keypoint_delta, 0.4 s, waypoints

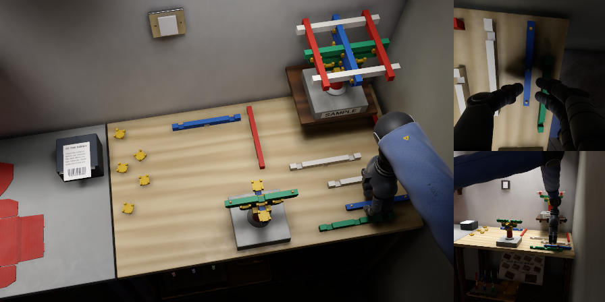R 381 1285 528, 1 100 -6, 17 -6 -98, 22, tips 0 -23 177, 15 22 178, -15 22 178. Base. Camera 1343, -1 88 47, 100 1 0

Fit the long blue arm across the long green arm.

R494506501502499497500500505t500501500i500499500m500499500 B500500500
